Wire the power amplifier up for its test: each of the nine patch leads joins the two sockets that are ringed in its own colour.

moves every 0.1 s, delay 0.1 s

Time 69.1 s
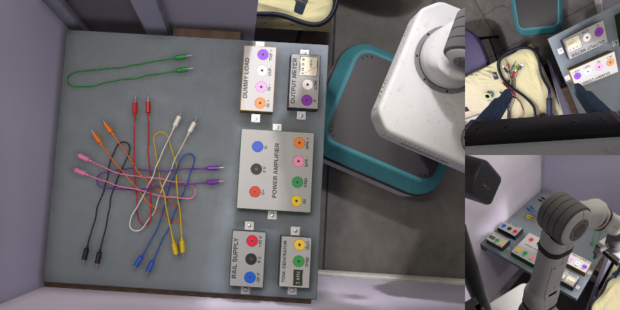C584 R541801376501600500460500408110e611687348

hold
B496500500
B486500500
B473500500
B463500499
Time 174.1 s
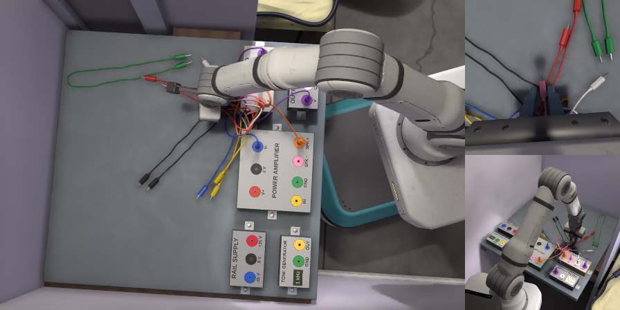C584 R482849319486599500501500600017e544716310

R500502500
hold
hold
hold
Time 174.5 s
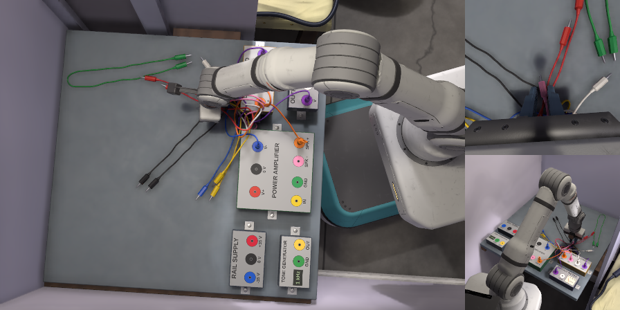C584 R482850319486599500501500600017e543717310

R501500501
R501501502500500500483
hold
hold
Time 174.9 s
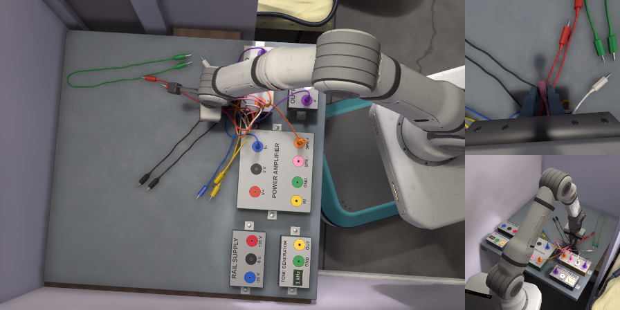C584 R482851319486599500501500600017e543717311

R500500500
hold
hold
R501490499500500502500
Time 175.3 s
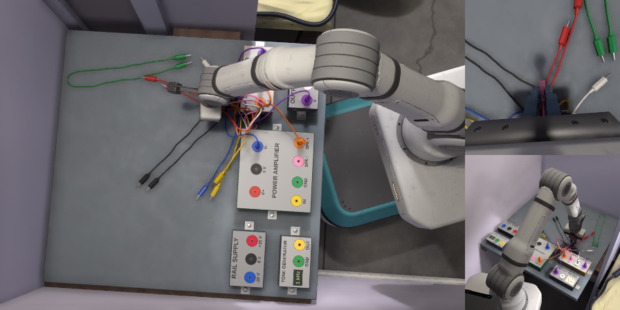C584 R482851319486599500501500600011e543717311

R503478498501499503500
R510465494501498503500
R516459490501496502500
R524458485502494500500
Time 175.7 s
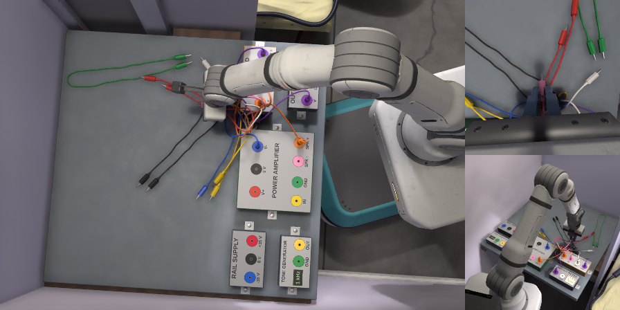C584 R485840317482598501499499600011e550710309

R531460480503491498500
R537464475503488496500
R541468473504486494500
R543473472506484491500
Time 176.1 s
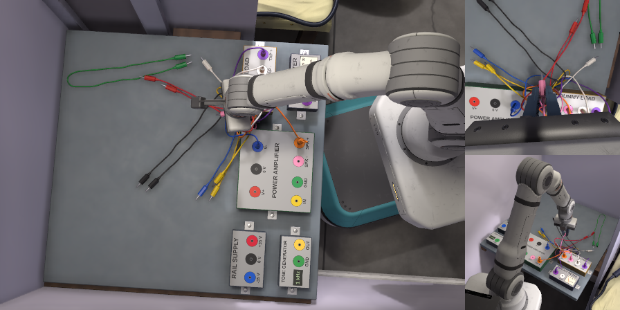C584 R499824309485599503484495599011e567698304

R544478471507482489500
R545482470508479488500
R545486470510477487500
R543491472512476486500
